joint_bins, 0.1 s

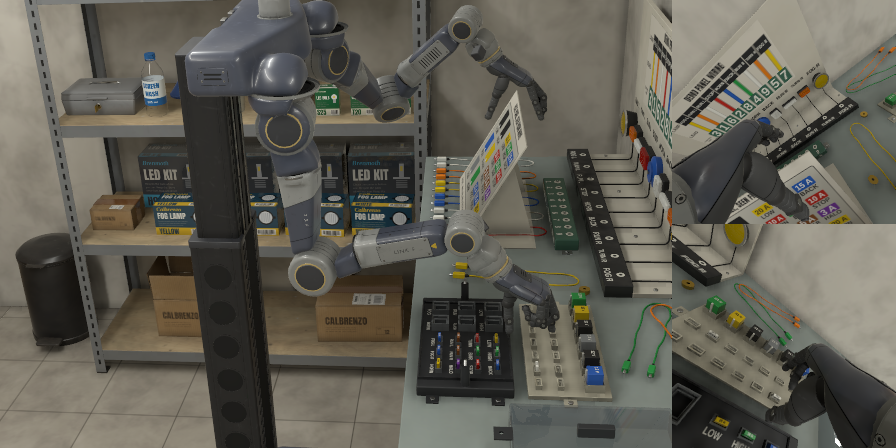R joints -6 11 13 94 3 -65 -9, 524 -225 85, 5 0 -100, 100 1 5, 46, tips 15 10 127, 17 88 128, 4 54 107, -10 40 66, -21 39 59. L joints 56 58 -49 105 46 -98 19, 510 302 322, 0 0 -100, -100 0 0, 96, tips 15 12 123, 21 -106 124, 4 -106 125, -13 -107 122, -28 -104 102. Torso joints 730. Base. Camera 406 -1758 1035, -14 89 -43, 99 13 -5

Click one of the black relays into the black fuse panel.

128 128 128 128 128 128 128 255 128 128 128 129 129 128 129 131 128 128 128 128 128 128 128 128 128 128 128 128 128 128 255 128 128 128 128 128 128 128 128 128 128 128 128 128 128 128 128 128 128 128
